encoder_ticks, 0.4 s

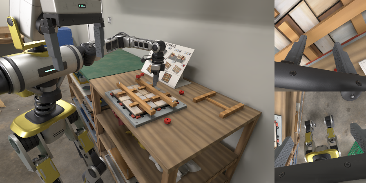R joints 152 16 -121 75 -33 100 -132, 394 -88 1258, 0 0 -100, 0 -100 0, 110. L joints 56 97 -54 107 95 -91 -154, 325 484 966, 0 0 -100, -27 96 0, 52. Torso joints 393. Base. Camera 699 -332 1364, -47 75 -46, 85 53 2
3774,2231,672,2906,1676,3188,544,110,2683,3155,1434,3264,3124,1014,299,52,393,0,0,2048

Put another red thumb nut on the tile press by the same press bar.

3772,2227,673,2902,1676,3189,544,110,2683,3160,1432,3265,3126,1018,296,52,393,0,0,2019
